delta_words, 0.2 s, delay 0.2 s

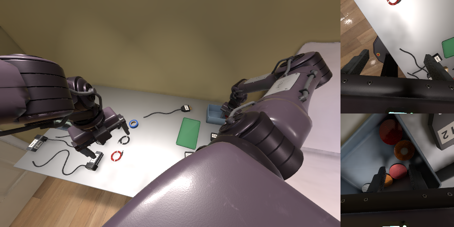R 382 682 498, -4 100 -5, 72 0 -69, 45. L -198 372 178, 0 100 0, 72 0 69, 110. Base. Camera 1494, 0 78 63, 100 0 0

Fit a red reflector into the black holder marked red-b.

R left 2 down 9 near 2 tipleft 1 L right 0 tipaway 0 B500500500
